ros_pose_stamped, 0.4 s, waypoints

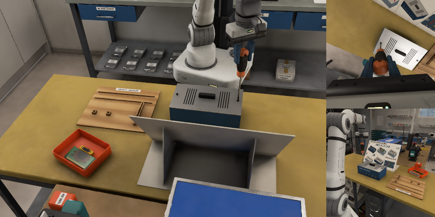R 461 320 1151, 0 1 -100, 72 -69 0, 31. Camera 1295 542 1712, -62 -40 -67, -49 87 -7
pose: {position: {x: 0.4614, y: 0.3198, z: 1.1509}, orientation: {x: -0.920, y: -0.391, z: -0.001, w: 0.003}}
gripper: {position: 0.0309}

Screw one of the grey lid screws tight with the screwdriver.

pose: {position: {x: 0.4618, y: 0.3198, z: 1.1509}, orientation: {x: -0.628, y: -0.779, z: 0.000, w: -0.001}}
gripper: {position: 0.0000}
